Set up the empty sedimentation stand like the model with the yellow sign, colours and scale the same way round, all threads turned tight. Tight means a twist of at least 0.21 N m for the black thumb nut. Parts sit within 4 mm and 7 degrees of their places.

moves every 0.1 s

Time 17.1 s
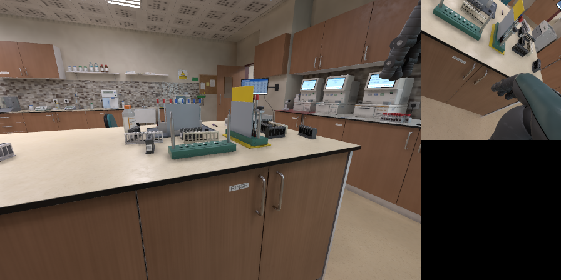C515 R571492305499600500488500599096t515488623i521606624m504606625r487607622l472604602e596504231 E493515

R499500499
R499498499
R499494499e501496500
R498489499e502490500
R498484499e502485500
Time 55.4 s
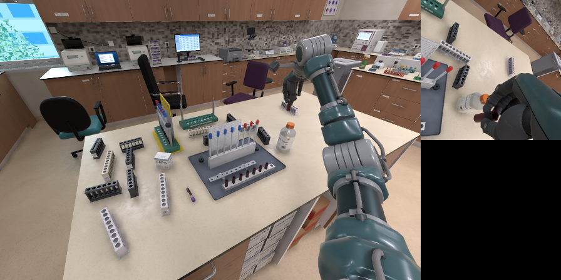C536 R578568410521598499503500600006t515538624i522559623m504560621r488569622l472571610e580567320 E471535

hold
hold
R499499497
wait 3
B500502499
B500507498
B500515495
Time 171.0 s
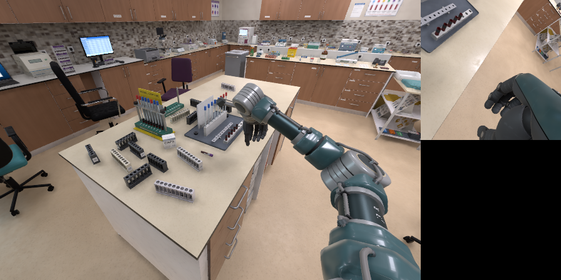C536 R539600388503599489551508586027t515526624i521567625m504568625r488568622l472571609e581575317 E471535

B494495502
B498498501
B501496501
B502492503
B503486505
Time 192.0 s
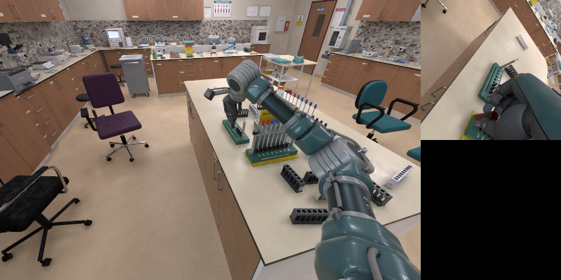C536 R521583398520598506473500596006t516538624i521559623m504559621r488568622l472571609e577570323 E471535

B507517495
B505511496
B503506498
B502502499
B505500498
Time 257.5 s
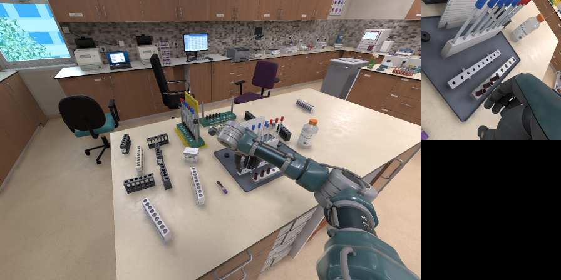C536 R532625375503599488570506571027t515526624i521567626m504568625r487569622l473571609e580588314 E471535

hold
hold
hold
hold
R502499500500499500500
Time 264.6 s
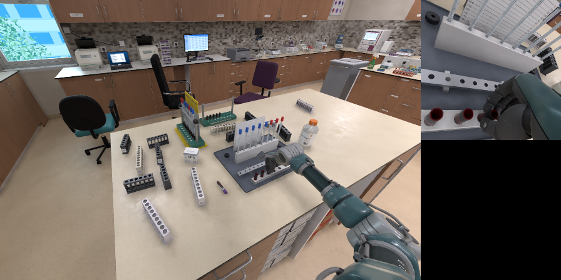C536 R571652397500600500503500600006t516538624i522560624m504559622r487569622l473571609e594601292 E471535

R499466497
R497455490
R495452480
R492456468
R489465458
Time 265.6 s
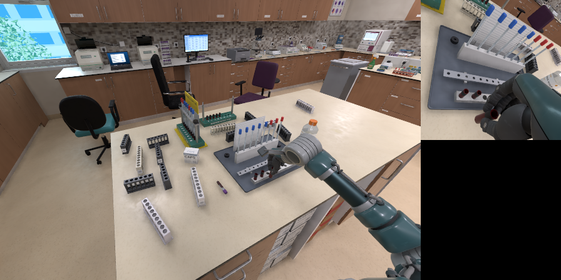C536 R560623367500600501504499600006t515538624i522560624m504559622r487569622l473571609e605597277 E471535

hold
hold
hold
hold
hold
R498500498
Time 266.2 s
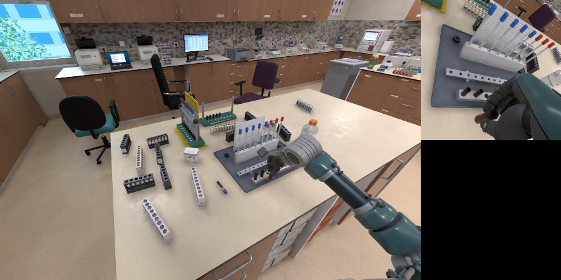C536 R560624367500600500504500600006t515538624i522560624m504559622r487569622l473571609e605597276 E471535

hold
hold
hold
B500502499
B500509498
B501519495
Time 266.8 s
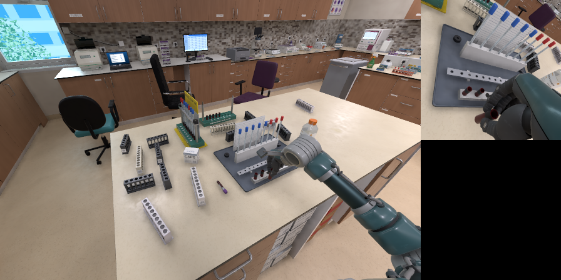C536 R559624366500600500504500600006t515538624i522560624m504559622r487569622l473571609e605597276 E471535

B502529492
R496498497 B503538489
B503547487
B504554485
B504559483
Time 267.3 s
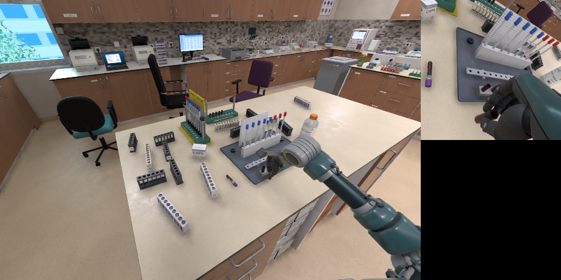C536 R559624366500600500503500600006t515538624i522560624m504559622r487569622l473571609e607597278 E471535

B504563481
B505567481
B505569480
B505570480
B505569480
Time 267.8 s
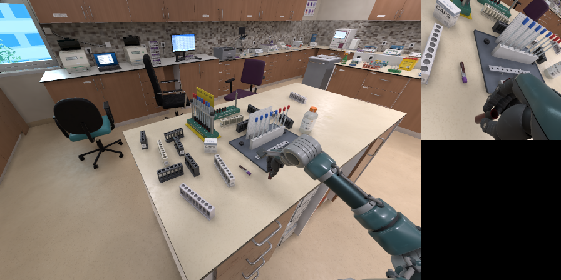C536 R559624367500600500504500600006t515538624i522560624m504559622r487569622l473571609e608597279 E471535

B505566481
B504562482
B504557484
B504551486
B503543488
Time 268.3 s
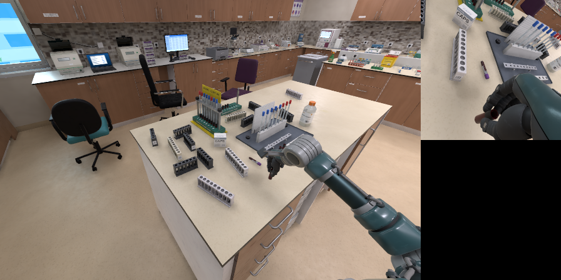C536 R560624367500600500504500600006t515538624i522560624m504559622r487569622l473571609e608597278 E471535

B502535490
B501526492
B501516495
hold
B502502499
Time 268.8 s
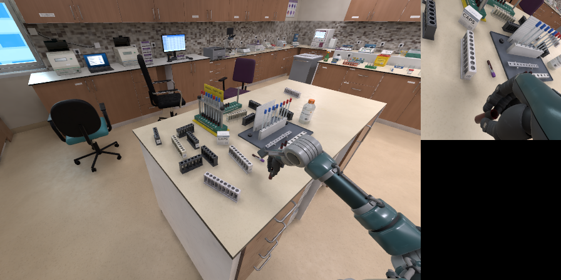C536 R560624367500600500504500600006t515538624i522560624m504559622r487569622l473571609e606598277 E471535

B506502498
B511505496
B516507495
B520509494
B524511492
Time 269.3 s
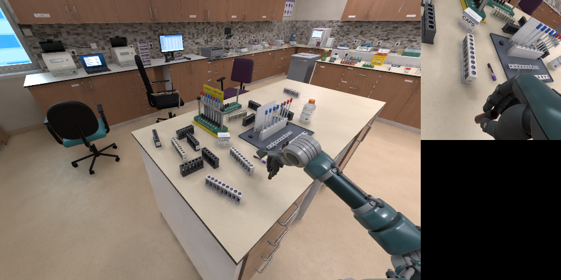C536 R559624367500600500504500600006t515538624i522560624m504559622r487569622l473571609e606597276 E471535

B527513491
B531514489
B535515488
B539517487
B543519486
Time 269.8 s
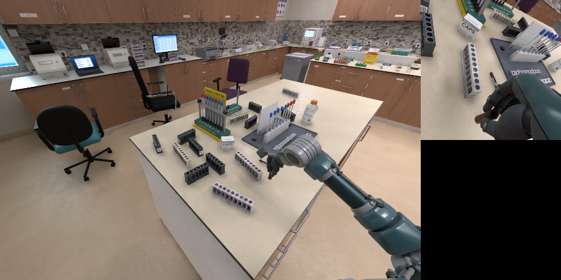C536 R559624367500600500504500600006t515538624i522560624m504559622r487569622l473571609e607597276 E471535

B546520485
B549521483
B551522483
B553523482
B555524481
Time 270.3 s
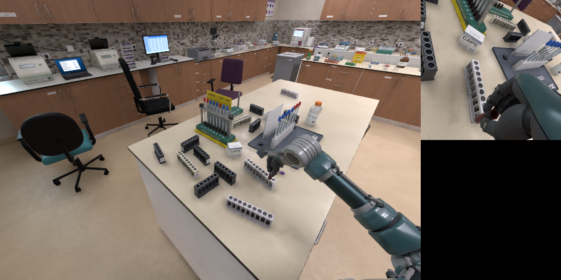C536 R559624367500600500504500600006t515538624i522560624m504559622r487569622l473571609e607597275 E471535

B558524480
B560525480
B561526480
B561527480
B562526480
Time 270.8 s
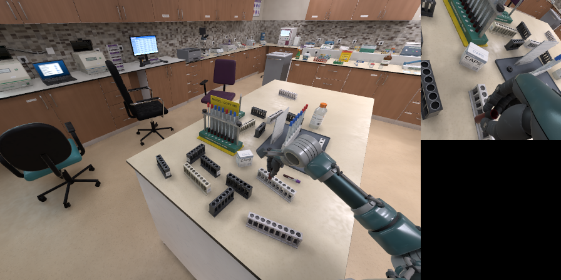C536 R560624367500600500504500600006t515538624i522560624m504559622r487569622l473571609e608597275 E471535

B562526479
B562526479
B562527479
B561527480
B560526480
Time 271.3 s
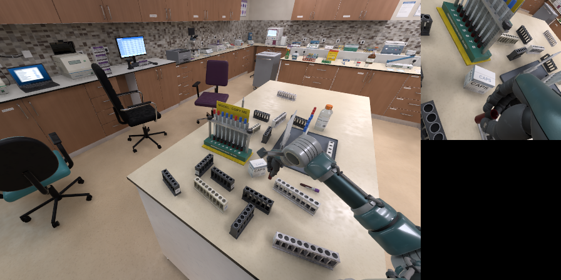C536 R560624367500600500504500600006t515538624i522560624m504559622r487569622l473571609e608597275 E471535

B559525480
B558524480
B556524481
B553523482
B550522483
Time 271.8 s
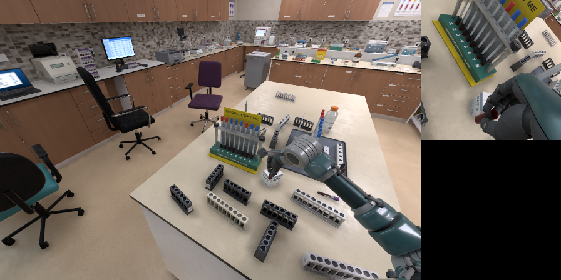C536 R560624366500600500504500600006t515538624i522560624m504559622r487569622l473571609e608597275 E471535

B548520484
B545519485
B542518486
B538517487
B535515488
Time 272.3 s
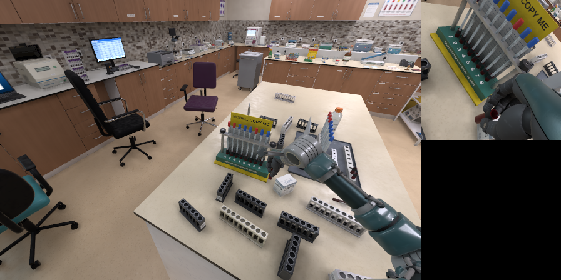C536 R560624366500600500504500600006t515538624i522560624m504559622r487569622l473571609e607597275 E471535

B531514490
B527512491
B522510492
B518508494
B514506495
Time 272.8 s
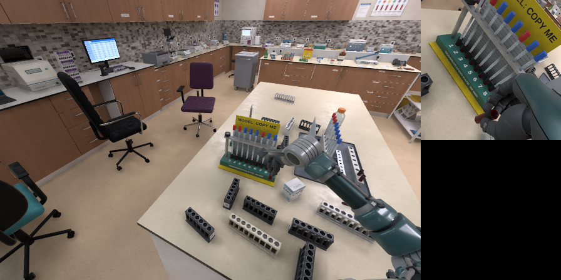C536 R560624366500600500504500600006t515538624i522560624m504559622r487569622l473571609e606598275 E471535

B510504497
B506503498
hold
B503504498
B506508497
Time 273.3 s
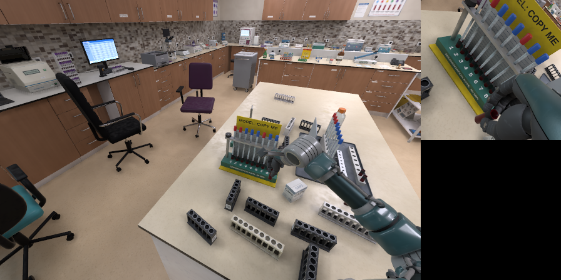C536 R559624367500600500504500600006t515538624i522560624m504559622r487569622l473571609e605597276 E471535

B511513495
B515517493
B520522491
B523526489
B526529488
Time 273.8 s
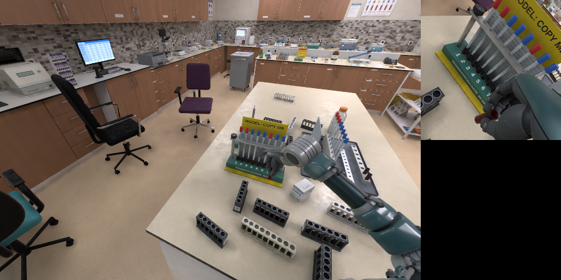C536 R559624366500600500504500600006t515538624i522560624m504559622r487569622l473571609e607597276 E471535

B529533486
B533537485
B536540483
B538542482
B540545481
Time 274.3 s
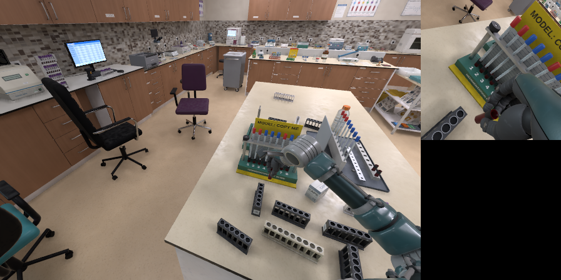C536 R559624367500600500504500600006t515538624i522560624m504559622r487569622l473571609e608597276 E471535

B543548480
B545550479
B547552478
B548553478
B549554477
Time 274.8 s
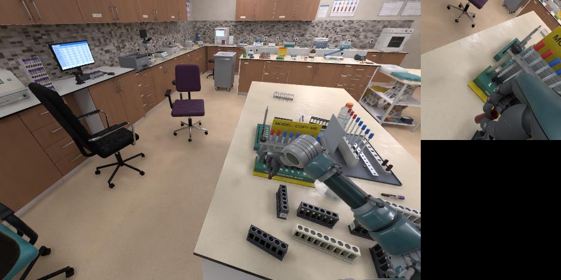C536 R559624367500600500504500600006t515538624i522560624m504559622r487569622l473571609e609597277 E471535

B550555477
B550556476
B550556476
B550555477
B550555477
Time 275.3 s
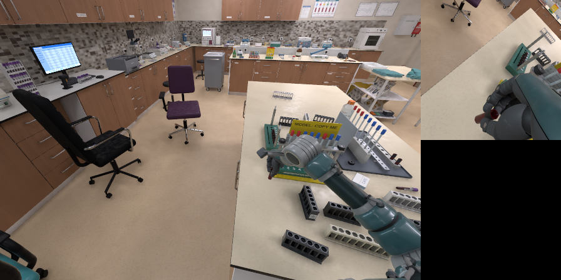C536 R560624367500600500504500600006t515538624i522560624m504559622r487569622l473571609e605597277 E471535

B549554477
B547553478
B545551479
B544548480
B542546480
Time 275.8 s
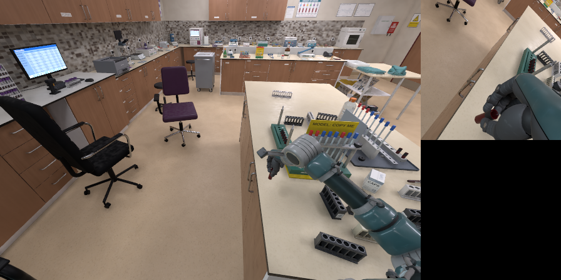C536 R560624367500600500504500600006t515538624i522560624m504559622r487569622l473571609e609597276 E471535

B539544481
B536541483
B534538484
B531534486
B527531487
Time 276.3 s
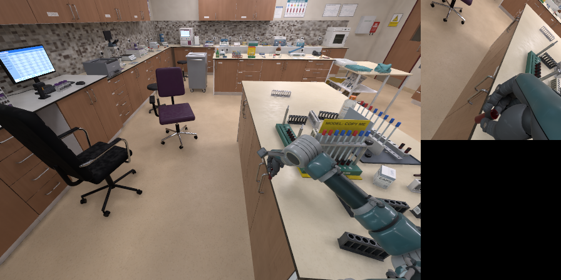C536 R560624367500600500504500600006t515538624i522560624m504559622r487569622l473571609e608597276 E471535

B524527489
B520523490
B517519492
B512514494
B509510496
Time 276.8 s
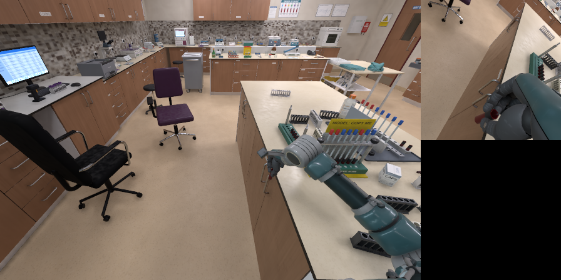C536 R560624367500600500504500600006t515538624i522560624m504559622r487569622l473571609e607597276 E471535

B505505498
hold
B505498498
B511496496
B519493494
